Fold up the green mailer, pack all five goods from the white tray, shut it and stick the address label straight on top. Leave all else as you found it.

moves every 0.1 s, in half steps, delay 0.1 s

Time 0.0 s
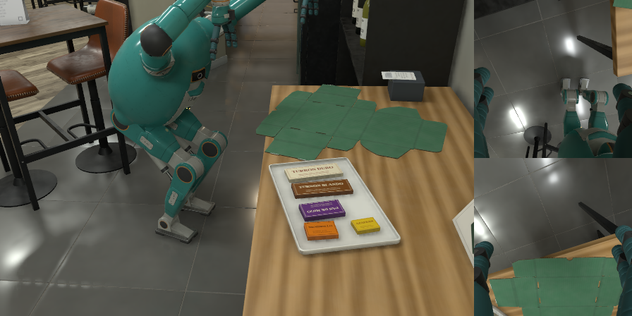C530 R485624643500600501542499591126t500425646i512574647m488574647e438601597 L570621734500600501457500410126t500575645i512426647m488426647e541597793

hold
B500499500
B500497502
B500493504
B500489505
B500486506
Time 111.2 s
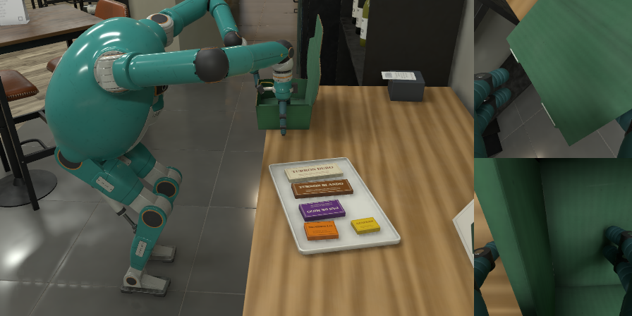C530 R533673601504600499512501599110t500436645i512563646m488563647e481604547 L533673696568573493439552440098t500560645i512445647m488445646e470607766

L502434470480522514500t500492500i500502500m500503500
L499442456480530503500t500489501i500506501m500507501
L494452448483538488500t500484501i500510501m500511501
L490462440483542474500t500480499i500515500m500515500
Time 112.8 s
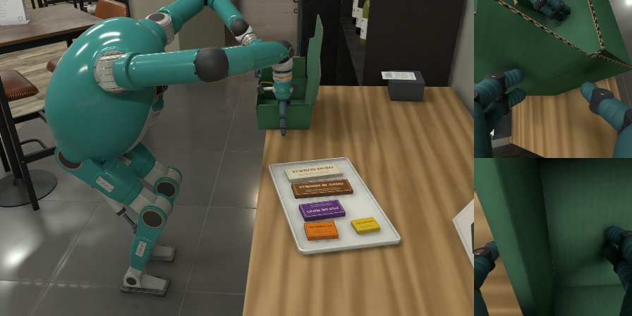C530 R533673601504600499512501599110t500436645i512563647m488563647e481604548 L528653662548551429445581521060t500539645i512461647m488462646e467602767

L503502483527520499500i500497500
L503500477537528498500
L502502473541532496500t500499500i500500501m500501500
L503510469555538499500t500495500i500504500m500504500
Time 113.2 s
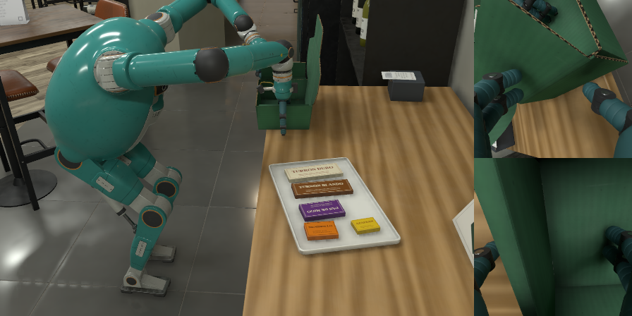C530 R533673601504600499512501599110t500436645i512563647m488563647e481604548 L528653660540562433449576540065t500541645i512459646m488460646e472599763

L503518466572542503500t500491500i500508500m500507500e578460405
L503522469581544503500t500484498i500514499m500512499e580452381
L506524477576542504500t500480495i500518497m500516497e568456375
L506518489549526502500t500504500i500501500m500498500e541474416
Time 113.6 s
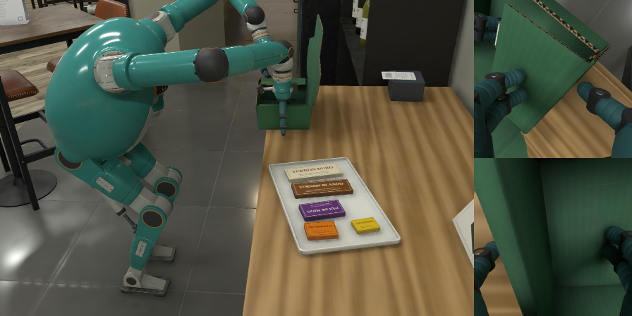C530 R533673601504600499512501599110t500436645i512564647m488563647e481604547 L529657654524588459468547582051t500532645i512464646m488466646e486591745

Lt500510502i500495501m500494501e516494465
Lt500512502i500491502m500491502
Lt500506501i500494501m500496501
L503506500504504499500t500495500i500498500m500505500
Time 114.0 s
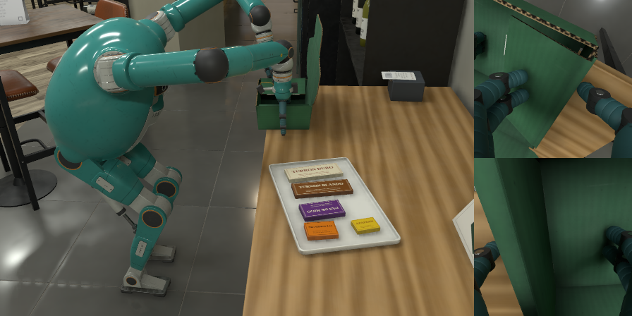C530 R533673601504600499512501599110t500436645i512564647m488563647e481604547 L529659653519595476478528593055t500537645i512465646m488465647e491588735

L511516500516528496500t500495500m500501500
L517530500527548491500t500492500
L516536502527542493500t500498500i500502500m500502500
L511536506523526500500t500496499i500505500m500505499
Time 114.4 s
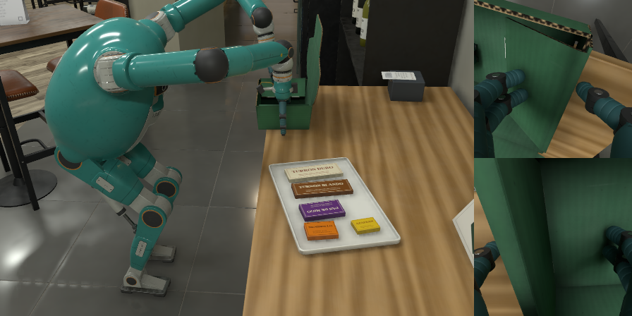C530 R533673601504600499512501599110t500436645i512564647m488563647e481604547 L531662653519596481497519598053t500533646i512462646m488465647e493589731

L507532510514512503500
Ri500495501 L505528511506504506500t500496499i500506500m500506500
L505524514498500507500t500496500i500505500m500505500
L507518516493500507500t500496500i500505500
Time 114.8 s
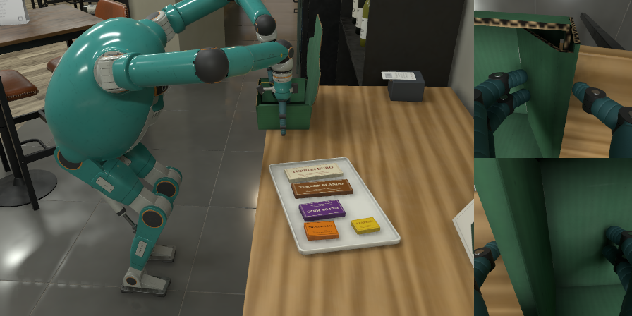C530 R533673601504600499512501599110t500436645i512564646m488563647e481604547 L532668655516598489509510599045t500529645i512466646m488468646e495591728

Ri500495502 L505512511493500504500t500496500i500505500m500505500
Lt500496499i500506499m500506499
Lt500495499i500506499m500508499
Ri500495503 Lt500494499i500507499m500508499
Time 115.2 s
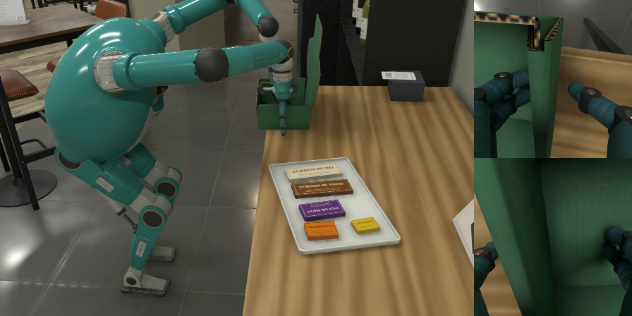C530 R533673601504600499512501599110t500436645i512564646m488563647e481604548 L532670657513598485509514599037t500524644i512470646m488472646e495594731

Lt500494499i500507499m500508499
Lt500494499i500507499m500508499
Lt500494498i500508498m500509498
Lt500494498i500509498m500510498
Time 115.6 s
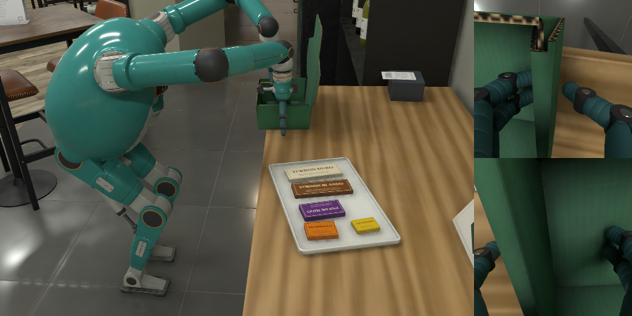C530 R533673601504600499512501599110t500436645i512564647m488563647e481604547 L532670656513598485509514599025t500518643i512475646m488476646e495594731

Lt500494498i500509498m500511497
Lt500494498i500509498m500511497
Ri500493502 Lt500493498i500510498m500511497
Lt500493498m500512497
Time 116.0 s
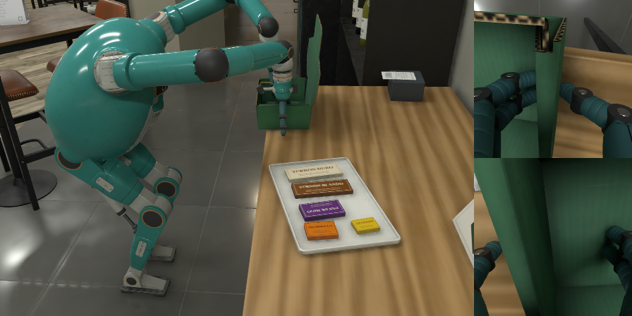C530 R533673601504600499512501599111t500436645i512565647m488563647e481604547 L532670656513598485509514599020t500514642i512477646m488478646e495594730

Lt500492497i500511497m500513497
Ri500493502 Lt500490497i500512497m500514497
Lt500489496i500513496m500515496
Ri500492502
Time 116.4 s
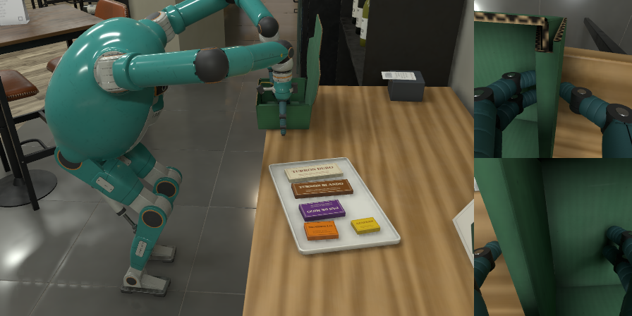C530 R533673601504600499512501599111t500436645i512564646m488563647e481604548 L532670656513598485509514599018t500514643i512478646m488479646e495594731

Lt500488495i500513496m500515495
Lt500486494i500514496m500516495
Lt500485493i500515495m500517494
hold
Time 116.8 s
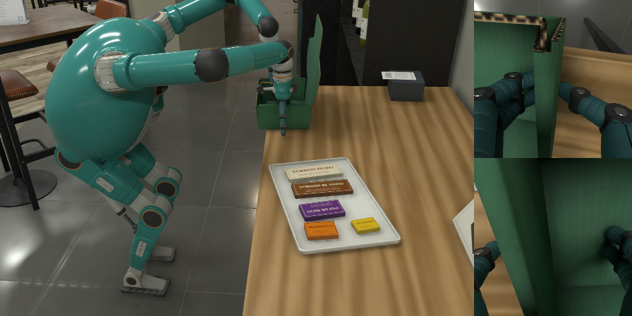C530 R533673601504600499512501599110t500436645i512564646m488563647e481604548 L532670657513598485509514599015t500512643i512480646m488481646e495594731

Ri500492503 Lt500484492i500515495m500517494
Lt500483492
hold
hold
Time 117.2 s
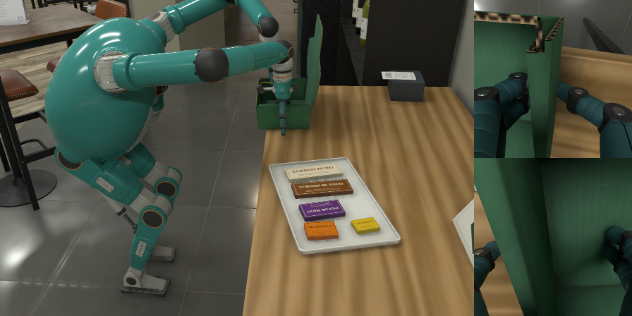C530 R533673601504600499512501599110t500436645i512564646m488563647e481604548 L532670657513598485509514599007t500510642i512486644m488486645e495594731

Lt500484492i500509497m500513496
hold
Ri500492502
Li500510497m500513495
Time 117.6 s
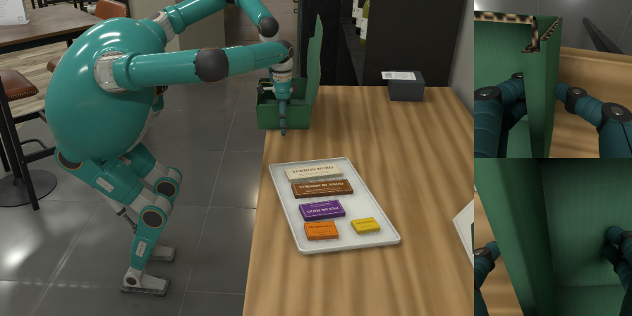C530 R533673601504600499512501599110t500436645i512564647m488563647e481604548 L532670657513598485509514599004t500509642i512488644m488488645e495594731

R494518497t500503500i500492501m500497500
R479490504490496501500t500505500i500494500m500495500
R462458512491494503500t500508500i500491500m500492500
R472436508497494497500t500507500i500499500m500499500 Lt500482491i500511496m500514494
R489438497503498494500t500504501i500497501m500496501e480466483
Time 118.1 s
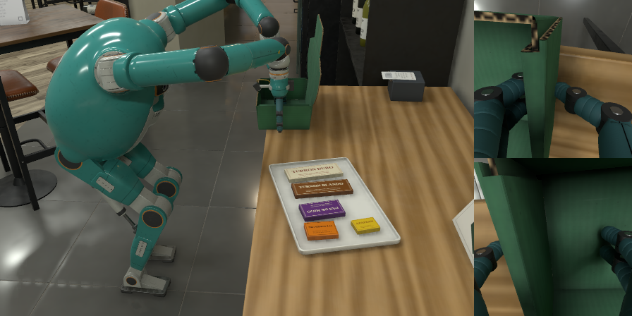C530 R529669602503600496510503599100t500440645i512558647m488559647e480602547 L533670657513598485509514599004t500509642i512488645m488488645e495594731

R499446490509500494500t500497500i500497500m500497500e481474480 L500500500
R502448487510500493500t500504500i500489500m500489500e476480473
R502448487510500493500t500509500i500489500m500489500e476484473
R503450492513500493500t500511500i500489500m500489500e478484477
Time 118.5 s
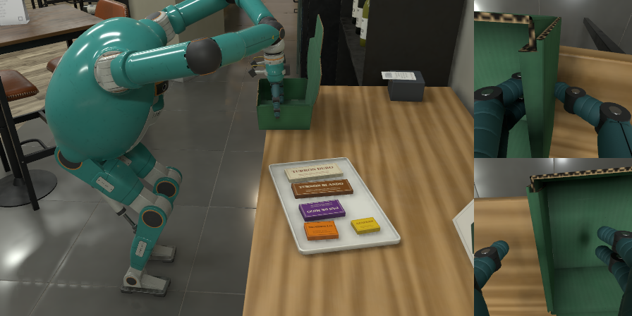C530 R528657601508600501509498600093t500443646i512553647m488553647e475596542 L533670657513598485509514599004t500508643i512487645m488487646e495593731

R517456514528504489500t500508500i500488500m500489500
R533460543546510484500t500506500i500489500m500489500
R544464557557514481500t500505500i500488500m500488500
R546466562557514481500t500507500i500488500m500488500
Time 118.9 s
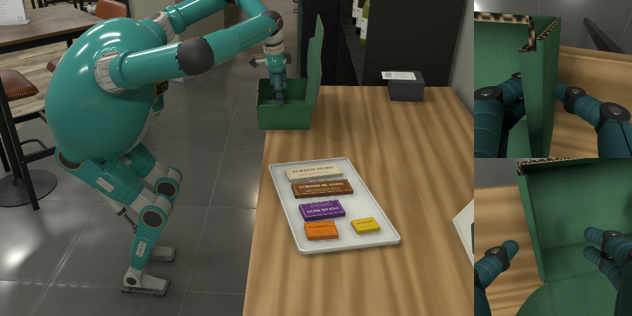C530 R531646605517596521512476596068t500454646i512539647m488540647e471596537 L533670657513598485509514599004t500508643i512487645m488487646e495594731

R540474576550508482500t500508500i500488500m500488500e503522494
R535486594543504487500t500511500i500487500m500487500 Le499490496
R531498612534500489500t500512500i500488500m500488500
R525506623527498491500t500512500i500494500m500492500
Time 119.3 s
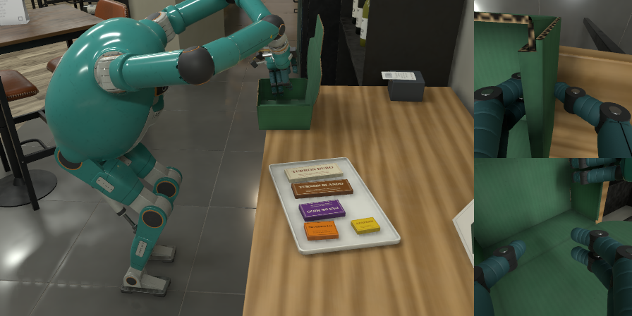C530 R540640622530579553513442580044t500463646i512525647m488526647e473601536 L532670657513598485509514599004t500508643i512487645m488487646e495593730

R523510630523496492500t500513500i500494500m500494500
R523512628521496493500t500513500i500494500m500494500e546528573
R520536604518496493500t500504499i500496499m500496499e536530563
R513560571513498496500t500510496i500489497m500489497e523540541
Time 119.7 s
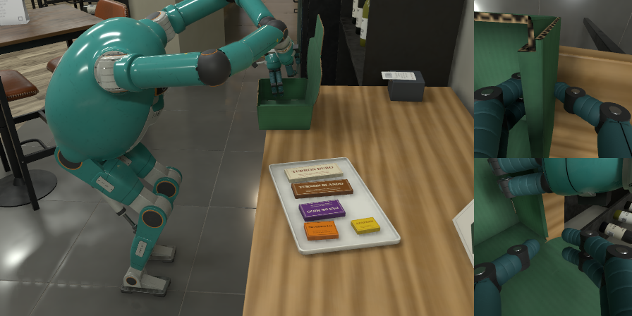C530 R546641649532567567508428568020t500479646i512516647m488516647e483607550 L533670657513598485509514599004t500508643i512487645m488487646e495592730

R507560530506498497500t500503499i500498499m500498499
R501546501t500509498i500495498m500495498
R499536487501500499500t500498502i500503501m500503501
R497540486t500496502i500500501m500500501
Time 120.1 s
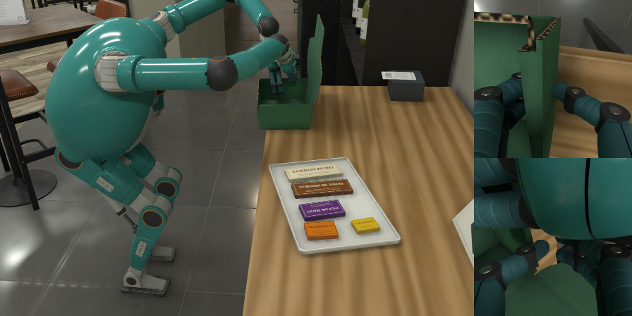C530 R548651658533562571506423564003t500490642i512510645m488510645e486614555 L533670657513598485509514599004t500508643i512487645m488487646e495592730

R497534489t500490505i500503501m500503501
R497530494t500485508i500502501m500502501
Rt500480509
Rt500476510
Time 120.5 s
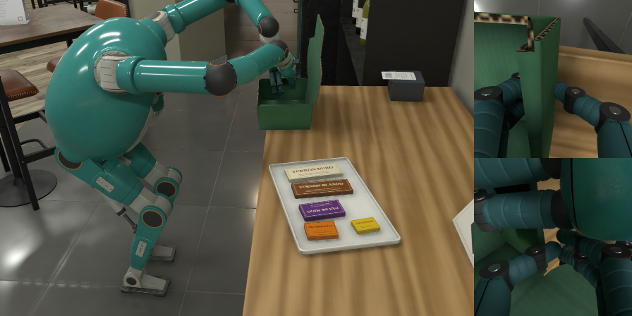C530 R548653656534560572505422563000t500500639i512512646m488512646e485616553 L533670657513598485509514599004t500508643i512487646m488487646e495592730

Rt500473510
Rt500471510
R499526496t500468510
R499518496t500467509
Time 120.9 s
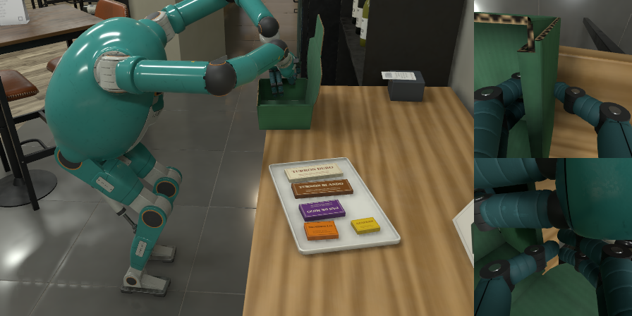C530 R547652657534560572505422563000t500497641i512513647m488513647e485616553 L533670657513598485509514599004t500508643i512487646m488487646e495593730

R499508496t500466509
R500498494t500466507
R500488489t500467505i500502500m500502500
R495464469493500504500e489468483
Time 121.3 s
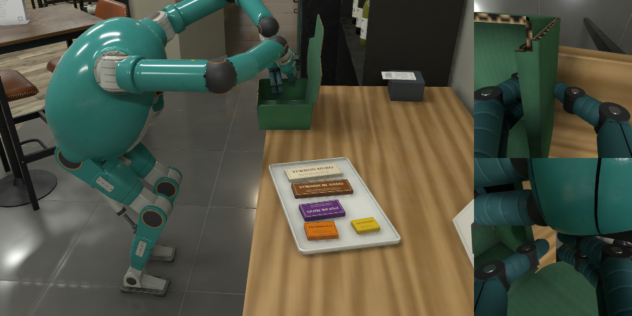C530 R547649657533561572505422563011t500485646i512513647m488513647e485614554 L532670657513598485509514599004t500507642i512487646m488486646e495593730

R487438446487500504500t500478501i500503500m500503500e482448470 Li500513494m500519492
R474438416477498505500t500484499i500505500m500505500e471444459 Lt500486492i500512495m500523491
R462456398469496508500t500507498i500506500m500506500e464450451
R459472386466496511500t500516497i500507500m500507500e461456451 Lt500485491i500514494m500517493
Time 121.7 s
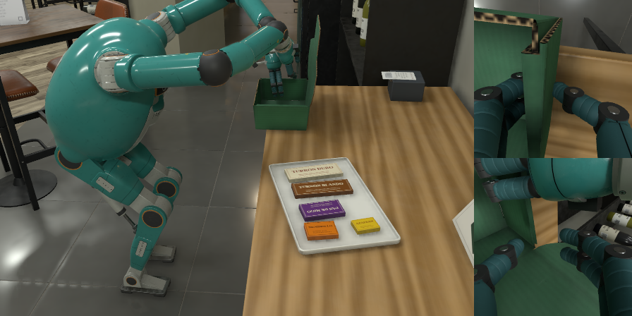C530 R544639646531568567506429570041t500457649i512516647m488516647e481606548 L533670657513598485509514599004t500506642i512486646m488486646e495592730

R457476383463496511500t500503498i500509500m500509500e461458457
R457476383463496511500t500504498e460458461
R455476385464498512500t500503499i500505500m500505500e460464464
R449476390473524518500t500498499i500511500m500511500e453460462
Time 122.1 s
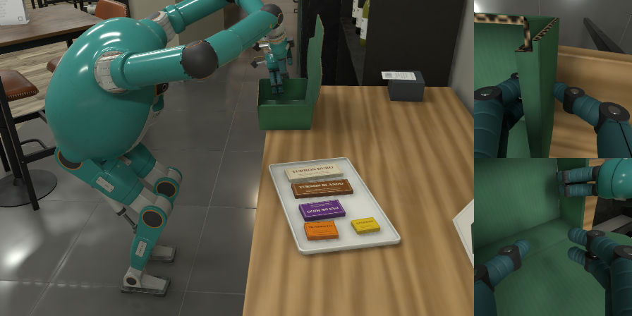C530 R535634621525584548508449586042t500466646i512525647m488525647e473597538 L533670657513598485509514599004t500507642i512486646m488486646e495592730

R442476400484556524500t500500499i500505500m500505500
R438476404488574525500t500491500i500512500m500512500
R439478406491578525500t500498500i500503500m500503500
R441478404491578525500t500490500i500510500m500510500
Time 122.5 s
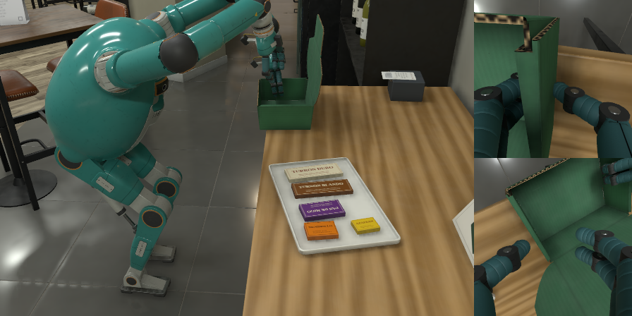C530 R523629599523593527544465583050t500466645i512533647m488533647e461589529 L533670657513598485509514599004t500507642i512486646m488486646e495592730

R441476404490578527500t500497500i500503500m500503500
R439476406490578527500t500490500i500510500m500510500e452482477
R441478404491578525500t500497500i500503500m500503500e454486478
R441478404491578525500t500490500i500510500m500510500e457494478
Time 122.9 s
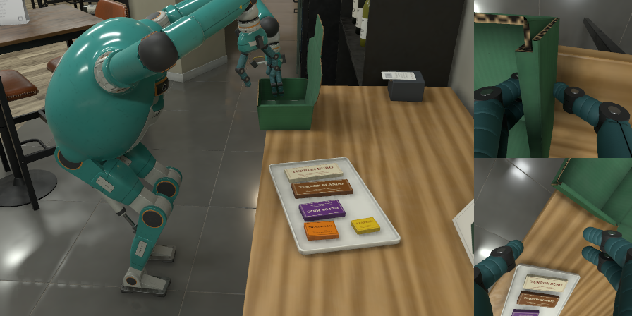C530 R511625578515598510587482545065t500458646i512541647m488541647e450586522 L533670657513598485509514599004t500507642i512486646m488486646e495593730

R443478407491574525500t500484500i500516500m500516500e462498481
R463486441494548517500t500477500i500520500m500520500
R488496479497518508500t500477500i500520500m500520500
R499500499t500486500
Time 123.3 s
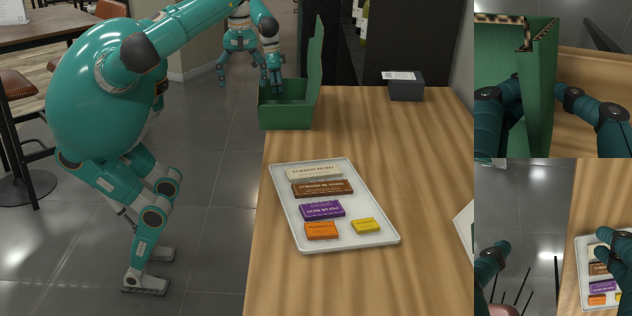C530 R499621560502600501600498498099t500441646i512557648m488557648e442585518 L533670657513598485509514599004t500507642i512486646m488486646e495593730

R501500501i500511499m500511499
Rt500496499
Rt500498499
R499498501
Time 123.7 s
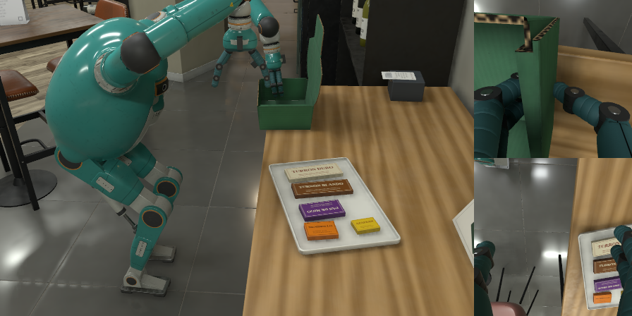C530 R499621560500600500600500497126t500426646i512573647m488573647e442585518 L533670657513598485509514599004t500507642i512486646m488486646e495593730

hold
R499498501
hold
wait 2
B502498501
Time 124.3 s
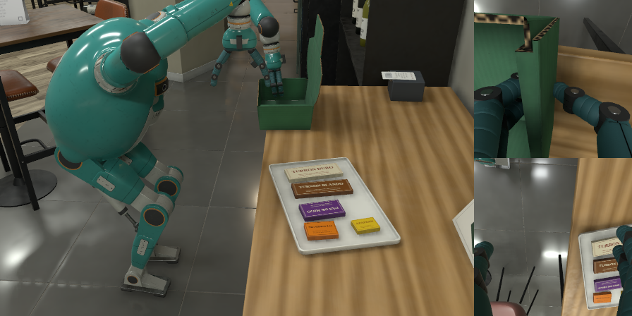C530 R499620560500600500600500497126t500425645i512574646m488574646e442585518 L533670657513598485509514599004t500507642i512486646m488486646e495593730

B506493503
B512487506
B517481509
B521476512
